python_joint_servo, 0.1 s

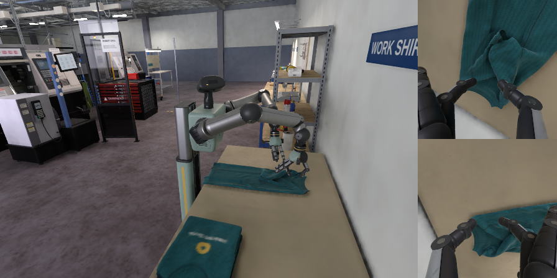R joints 122 23 -131 83 -68 34 -34, 607 -212 178, -3 0 -100, -100 3 3, 39, tips 0 -29 145, 23 103 129, 0 28 146, -23 103 129. L joints 111 27 -106 112 -59 10 104, 499 5 156, 9 -30 -95, -26 91 -32, 38, tips 0 28 146, 23 -103 129, 0 -28 147, -23 -103 129. Torso joints 680. Base. Camera 469 -1366 822, -27 89 -36, 96 28 -3
right.servo_j([2.138, 0.403, -2.291, 1.441, -1.183, 0.597, -0.585])
right.gripper.move(0.039)
right.move_thumb(0.000, -0.029, 0.145)
right.move_index(0.023, 0.103, 0.129)
right.move_middle(0.000, 0.028, 0.146)
right.move_ring(-0.023, 0.103, 0.129)
left.servo_j([1.932, 0.471, -1.848, 1.949, -1.027, 0.181, 1.811])
left.gripper.move(0.038)
left.move_thumb(0.000, 0.028, 0.146)
left.move_index(0.023, -0.103, 0.129)
left.move_middle(0.000, -0.028, 0.147)
left.move_ring(-0.023, -0.103, 0.129)
torso.move(0.680)
base.move(0.000, 0.000, 0.000)

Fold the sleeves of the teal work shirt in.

right.move_ring(-0.023, 0.102, 0.129)
left.servo_j([1.956, 0.482, -1.867, 1.917, -1.042, 0.245, 1.642])
left.gripper.move(0.040)
left.move_thumb(0.000, 0.029, 0.145)
left.move_index(0.023, -0.103, 0.130)
